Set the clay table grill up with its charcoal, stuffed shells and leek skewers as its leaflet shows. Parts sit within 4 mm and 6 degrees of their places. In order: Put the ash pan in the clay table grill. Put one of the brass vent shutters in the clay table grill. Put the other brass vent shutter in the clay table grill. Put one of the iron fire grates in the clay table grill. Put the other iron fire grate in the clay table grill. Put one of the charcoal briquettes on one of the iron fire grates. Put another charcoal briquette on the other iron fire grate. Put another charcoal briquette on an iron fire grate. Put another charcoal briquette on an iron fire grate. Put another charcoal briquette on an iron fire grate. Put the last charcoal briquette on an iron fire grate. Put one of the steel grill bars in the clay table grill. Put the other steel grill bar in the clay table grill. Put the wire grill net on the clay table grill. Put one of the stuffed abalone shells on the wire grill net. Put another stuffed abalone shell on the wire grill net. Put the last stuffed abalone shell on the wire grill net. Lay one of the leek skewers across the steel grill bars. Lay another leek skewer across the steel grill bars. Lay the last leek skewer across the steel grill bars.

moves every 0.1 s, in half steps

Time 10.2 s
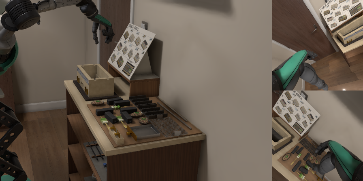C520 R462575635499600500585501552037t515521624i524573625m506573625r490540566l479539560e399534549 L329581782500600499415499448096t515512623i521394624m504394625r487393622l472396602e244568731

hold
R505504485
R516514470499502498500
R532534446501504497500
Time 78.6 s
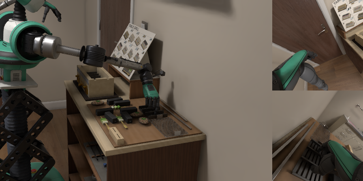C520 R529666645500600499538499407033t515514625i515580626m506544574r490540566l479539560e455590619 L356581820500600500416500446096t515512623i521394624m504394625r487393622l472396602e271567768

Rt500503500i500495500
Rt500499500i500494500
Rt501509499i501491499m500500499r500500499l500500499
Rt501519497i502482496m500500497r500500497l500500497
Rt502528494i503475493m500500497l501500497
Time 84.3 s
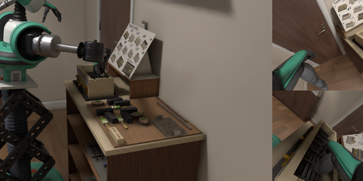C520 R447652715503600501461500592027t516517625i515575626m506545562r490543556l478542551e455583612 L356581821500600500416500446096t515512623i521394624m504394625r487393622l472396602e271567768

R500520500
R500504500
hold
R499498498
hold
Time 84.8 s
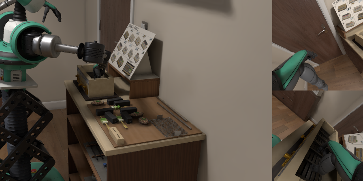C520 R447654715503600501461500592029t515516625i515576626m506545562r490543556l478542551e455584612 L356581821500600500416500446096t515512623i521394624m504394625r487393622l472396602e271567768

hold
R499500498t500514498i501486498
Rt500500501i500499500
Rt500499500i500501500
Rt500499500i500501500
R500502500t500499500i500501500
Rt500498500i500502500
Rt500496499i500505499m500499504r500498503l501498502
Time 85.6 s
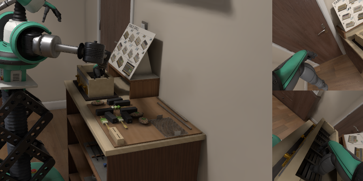C520 R447654715503600501461500592032t515514625i515578626m506545562r490543556l478542551e455584612 L356581821500600500416500446096t515512623i521394624m504394625r487393622l472396602e271567768

Rm500498507r500497504l500499503
Rt500499500i500502500m500498508r500498506l501498505
Rm500500506l500499504
R500494500m500501505
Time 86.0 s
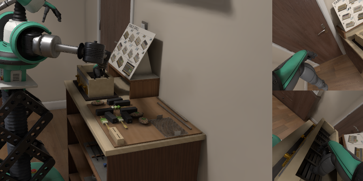C520 R447654715503600501461500592035t515512625i515582626m506543571r490540562l478540556e455584612 L356581821500600500416500446096t515512623i521394624m504394625r487393622l472396602e271567768

R500484500r500500502l500500502
R501464497r500500502
R502440495r500500502l500500502
R512422482r500500502
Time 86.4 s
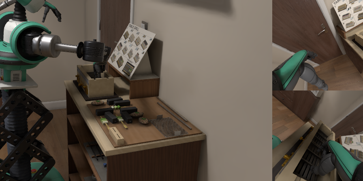C520 R448646715503600501461500592035t515512625i515581626m506544574r490540565l478540558e455582611 L356581821500600500416500446096t515512623i521394624m504394625r487393622l472396602e271567768

R526418462l501500501
R544432433e483476436
R560456407499500503500l501499501e474486420
R572482389497500503500e468498420
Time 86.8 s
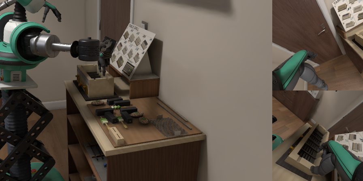C520 R455635703503600501462500592035t515512625i515581626m506544574r490540566l479539559e452578599 L356581821500600500416500446096t515512623i521394624m504394625r487393622l472396602e271568768

R577500385
R576514383
R576526383497500503500
R577528385
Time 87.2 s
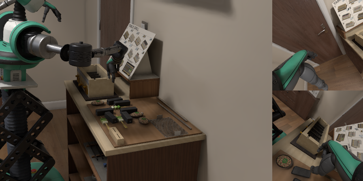C520 R472637678501600501462500592035t515512625i515581626m506544574r490540566l479539560e444580585 L356581820500600500416500446096t515512623i521394624m504394625r487393622l472396602e271567768

R575530386
R573536387498500501500
R572540389
R570548394496500501500
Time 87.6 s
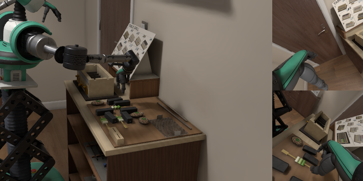C520 R487644655500600500462500592035t515512625i515581626m506544574r490540566l479539560e440582579 L356581820500600500416500446096t515512623i521394624m504394625r487393622l472396602e271567768

R565556403e503506503
R551554423498500501500e511506511
R535544447
R519528471
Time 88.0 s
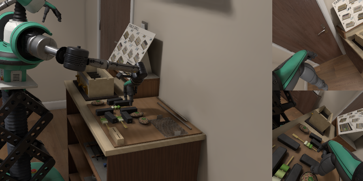C520 R496654641499600499462500592035t515512625i515581626m506544574r490540566l479539560e440583579 L356581820500600500416500446096t515512623i521394624m504394625r487393622l472396602e271568768

hold
R502502499
hold
hold
R500500500
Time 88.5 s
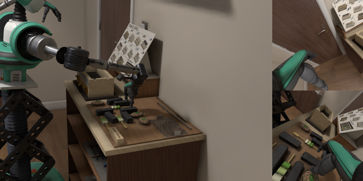C520 R497655641499600499462501592035t515512625i515581626m506544574r490540566l479539560e441584580 L356581821500600500416500446096t515512623i521394624m504394625r487393622l472396602e271568768

hold
Rt500504500i500495500
R500502500
R500506500t500504500i500495500
R500510500t499504500i500496500
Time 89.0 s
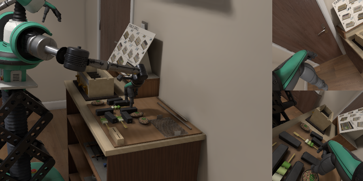C520 R497656641500600499462501592029t515515625i515577626m506544574r490540566l479539560e441584580 L356581820500600500416500446096t515512623i521394624m504394625r487393622l472396602e271568768

R500512500t499504500
R500514500501500502500t500500499
R499518498t501507499i501492499r500500499l500500499
R497526499t500502500i500499500r500500501
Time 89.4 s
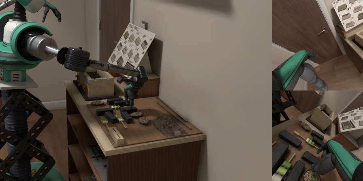C520 R497659641499600499462500592023t515519624i515572625m506544574r490540566l479539560e441585581 L356581820500600500416500446096t515512623i521394624m504394625r487393622l472396602e271568768

R498528501t500505500i500496499r500500499
R500522500t500499500i500503500r500500501
R502512499l500500501
R500506500t500498500
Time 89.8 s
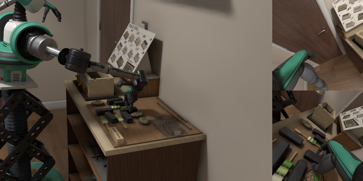C520 R497663640499600499462500592021t515521624i516572625m506544574r490540566l479539559e442586582 L356581820500600500416500446096t515512623i521394624m504394625r487393622l472396602e271568768

hold
hold
R500498500
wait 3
R500498500
hold
hold
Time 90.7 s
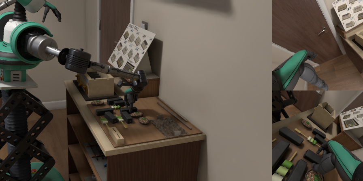C520 R497663641499600499462500592022t515521624i516573625m506544574r490540567l479539560e442586582 L356581820500600500416500446096t515512623i521394624m504394625r487393622l472396602e271568768

hold
Rt500505500i500496500
hold
Ri500496500
Rt500504500i500496500
Ri500496500
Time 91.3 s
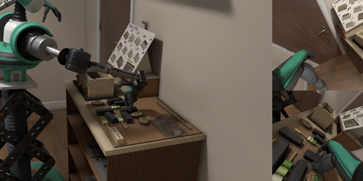C520 R497663641499600499462500592015t515526624i516568625m506544574r490540567l479539560e442586582 L356581820500600500416500446096t515512623i521394624m504394625r487393622l472396602e271568768

Rt500499500i499500500
Rt500505499i500495499r500500499l500500499
Rt501511497i501490497m500500497r500500497l501500497
Rt501514496i502487496
Rm500500497r500500497l501501497
R500494500t501513497i502487497m500500497r500500497l501500497
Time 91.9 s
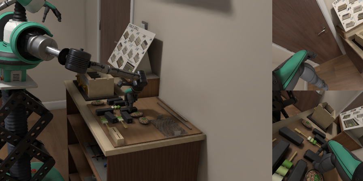C520 R497663641499600499462500592013t515527624i516567625m507544571r490540563l479539557e442586582 L356581820500600500416500446096t515512623i521394624m504394625r487393622l472396602e271568768

R500488500m500500497r500500497l500500498
R496472506m500500497r500500497l500500498
R490452517502500499500m500500497r500500497l500500498
R477434539504500500500
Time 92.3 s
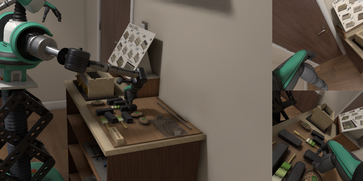C520 R496658642499600500462500592013t515527624i516567625m507544567r490540560l479539554e441585581 L356581820500600500416500446096t515512623i521394624m504394625r487393622l472396602e271568768

R463428564506500504500m500500497r500501497l500501498
R451430587509500505500
R443440600509500505500e504486505
R441448606510500503500m500501498r499501499l500501499e508484510
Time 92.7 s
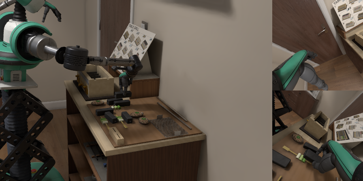C520 R487645658497600504462495592013t515527624i516567625m507544564r490541557l479540552e441582580 L356581820500600500416500446096t515512623i521394624m504394625r487393622l472396602e271568768

R438452609510500504500
R437456607510500504500
R436458610510500504500r500502499l500501499
R436462610510500504500
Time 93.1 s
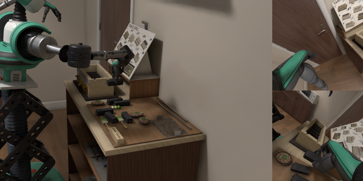C520 R474636679494599511462488592013t515527624i516567625m507545562r490542556l478541551e444581584 L356581820500600500416500446096t515512623i521394624m504394625r487393622l472396602e271568768

R435464612510500504500
R437466611510500503500e529490551
R435468612510500503500e529488557
R435470612510500504500e529490566
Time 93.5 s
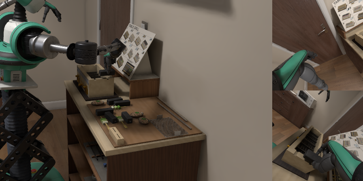C520 R461630702492598516462482591013t515527624i516567625m507545562r490543556l478542550e450579594 L356581820500600500416500446096t515512623i521394624m504394625r487393622l472396602e271568768

R435474612510500504500e527494573
R436478614510500503500e524492576
R434484615510500503500e522492586
R434488615510500503500e516490595
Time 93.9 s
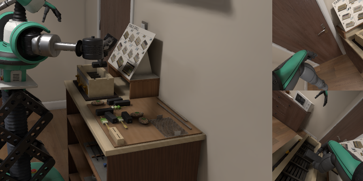C520 R448625725489597522463475589013t515527624i516567625m507545562r490543556l478542550e455578611 L356580820500600500416500446096t515512623i521394624m504394625r487393622l472396602e271568768

R436498614e511490603
R439510611e504494602
R444528602e498502602
R457536580e493508580
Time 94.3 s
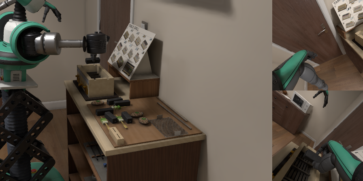C520 R435627747488596524463473589013t515527624i516567625m507545562r490543556l478542550e456577631 L356581821500600500416500446096t515512623i521394624m504394625r487393622l472396602e271568768

R473538550e493512552
R488526524e495510526
R497514508e499506507
Re500502500
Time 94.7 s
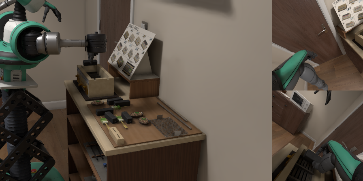C520 R431632754488596524463473589013t515527624i516567625m507545562r490543556l478542550e455579639 L356581821500600500416500446096t515512623i521394624m504394625r487393622l472396602e271567768

R502500499502500499500
hold
hold
R500506500500502500500
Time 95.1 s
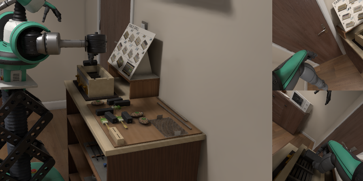C520 R431633754489596525463472589013t515527624i516567625m507545562r490543556l478542550e455579639 L356581821500600500416500446096t515512623i521394624m504394625r487393622l472396602e271567768

R498514501
R497532503502502499500
R498544505502502499500
R498556505
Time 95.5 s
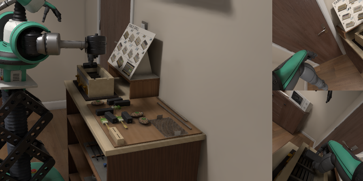C520 R431638755489596526464472589013t515527624i516567625m507545562r490543556l478542550e455581639 L356581821500600500416500446096t515512623i521394624m504394625r487393622l472396602e271567768

R498554505e496524512
R499550503e496522512
R501536502
R500524500
